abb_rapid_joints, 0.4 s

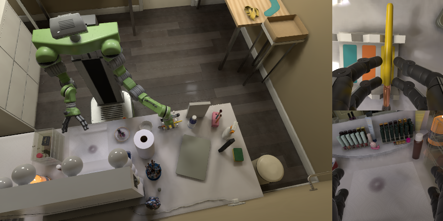R joints -22 -44 63 122 130 102 -100, 474 -126 180, 86 0 -52, -7 -99 -12, 126, tips 18 -74 147, 18 74 147, -18 74 147, -18 -74 146. L joints 34 14 57 49 49 -148 -154, 490 525 53, -1 21 -98, 100 7 0, 16, tips 19 16 147, 18 -16 147, -18 -16 147, -18 16 147. Torso joints 539. Base. Camera 1030 347 1472, -42 11 -90, 18 98 3
T_ROB_R: MoveAbsJ [-22.0,-44.1,62.7,122.4,129.6,101.5,-99.6], vmax, fine, tool0;
T_ROB_R: g_MoveTo 126.1;
T_ROB_R: Set_thumb [18.4,-73.9,146.6];
T_ROB_R: Set_index [18.4,73.8,146.7];
T_ROB_R: Set_middle [-18.4,74.2,146.8];
T_ROB_R: Set_ring [-18.4,-73.8,146.4];
T_ROB_L: MoveAbsJ [33.6,14.3,56.6,48.5,49.2,-148.5,-154.1], vmax, fine, tool0;
T_ROB_L: g_MoveTo 15.6;
T_ROB_L: Set_thumb [18.5,15.8,146.6];
T_ROB_L: Set_index [18.4,-15.8,146.7];
T_ROB_L: Set_middle [-18.4,-16.1,146.8];
T_ROB_L: Set_ring [-18.4,15.6,146.5];
Set_torso [539.0];
Set_base [0.0,0.0,0.0];

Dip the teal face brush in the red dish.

T_ROB_R: Set_thumb [18.4,-73.8,146.7];
T_ROB_R: Set_index [18.4,73.6,146.7];
T_ROB_R: Set_middle [-18.4,73.4,146.7];
T_ROB_R: Set_ring [-18.4,-73.9,146.3];
T_ROB_L: MoveAbsJ [33.7,15.6,62.8,43.3,53.5,-153.8,-150.2], vmax, fine, tool0;
T_ROB_L: g_MoveTo 17.4;
T_ROB_L: Set_thumb [18.5,15.9,146.6];
T_ROB_L: Set_index [18.4,-15.9,146.6];
T_ROB_L: Set_middle [-18.4,-17.1,146.8];
T_ROB_L: Set_ring [-18.4,16.8,146.5];
Set_base [0.0,-0.1,0.0];
